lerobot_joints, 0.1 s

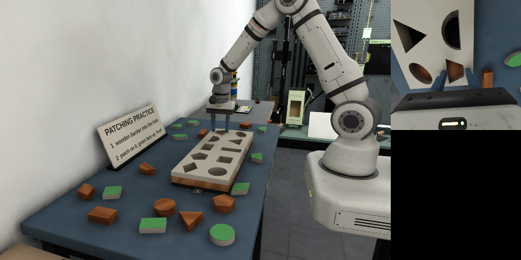R joints 25 27 112 0 41 -111, 503 -208 60, 0 0 -100, 100 -7 0, 47. Torso joints 572. Base. Camera 294 863 420, 27 -91 -32, -96 -28 -1
{"j1.pos": 25.0, "j2.pos": 27.3, "j3.pos": 111.5, "j4.pos": -0.3, "j5.pos": 41.2, "j6.pos": -110.9, "grip.pos": 43, "t1.pos": 571.6, "forward.pos": 0.0, "left.pos": 0.0, "turn_left.pos": 0.0}

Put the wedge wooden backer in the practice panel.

{"j1.pos": 25.1, "j2.pos": 27.1, "j3.pos": 111.3, "j4.pos": -0.3, "j5.pos": 41.6, "j6.pos": -110.9, "grip.pos": 48, "t1.pos": 571.7, "forward.pos": 0.2, "left.pos": 0.0, "turn_left.pos": 0.0}
